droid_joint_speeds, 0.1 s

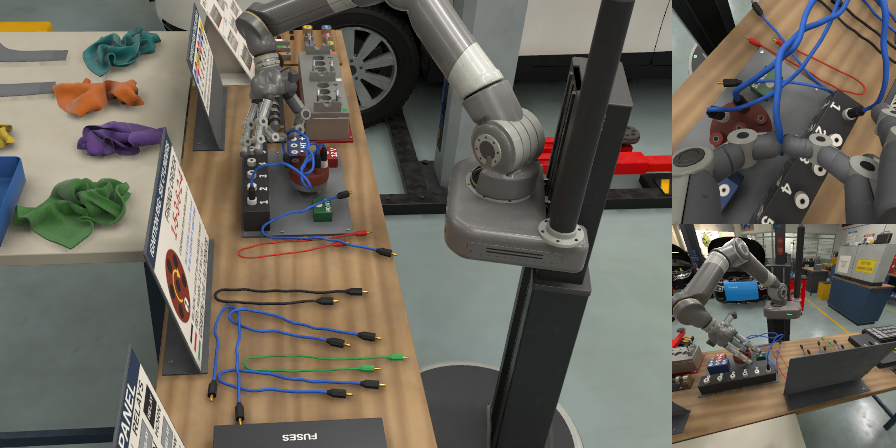R joints 41 46 27 78 -35 106 -97, 562 -146 167, -34 43 -84, 69 71 8, 0, tips 0 -14 157, 30 98 175, 0 7 159, -30 101 174. Torso joints 812. Base. Camera 198 1501 1171, 11 -79 -60, -99 -17 3

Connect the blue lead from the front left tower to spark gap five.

[0.00, 0.01, 0.00, -0.01, -0.01, 0.01, 0.00, 1.00, 0.000, 0.000, 0.000, 0.000, 0.000, 0.000, 0.000, 0.000, 0.000, 0.000, -0.020, 0.013, 0.000, 0.000, 0.000, 0.00]
